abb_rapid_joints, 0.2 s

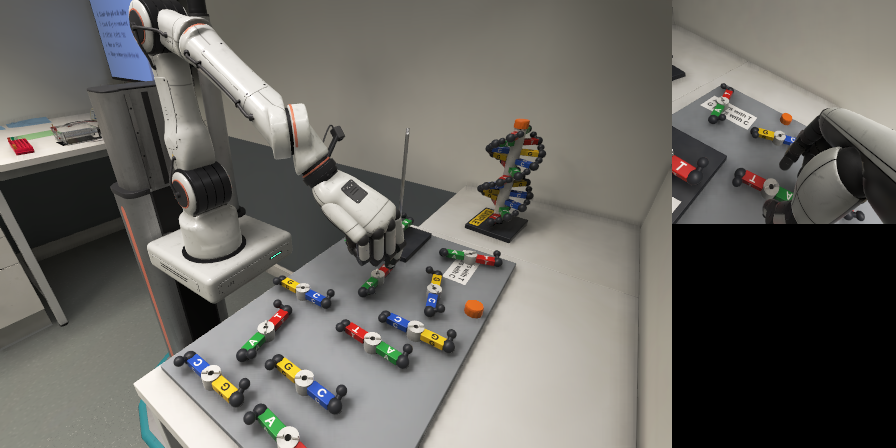R joints 4 -12 130 22 33 -31, 534 57 981, -1 23 -97, 100 1 0, 28, tips 21 32 177, 22 101 179, 9 61 103, -14 58 93, -31 56 83. Torso joints 446. Base. Camera 819 -453 1373, -52 70 -48, 80 59 -1
MoveAbsJ [4.3,-12.2,130.5,21.9,32.9,-31.5], vmax, fine, tool0;
g_MoveTo 28.0;
Set_thumb [21.4,31.9,176.7];
Set_index [21.8,101.3,178.5];
Set_middle [8.8,61.2,103.3];
Set_ring [-14.4,57.6,92.9];
Set_little [-30.8,56.0,82.7];
Set_torso [446.4];
Set_base [0.0,0.0,0.0];

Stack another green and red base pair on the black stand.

MoveAbsJ [7.4,-10.3,129.7,24.6,33.1,-37.0], vmax, fine, tool0;
g_MoveTo 28.7;
Set_thumb [21.6,32.4,176.4];
Set_index [21.7,101.1,178.5];
Set_middle [8.7,61.7,105.1];
Set_ring [-14.4,57.6,93.6];
Set_little [-30.1,55.4,84.5];
Set_base [-0.2,-0.1,0.0];
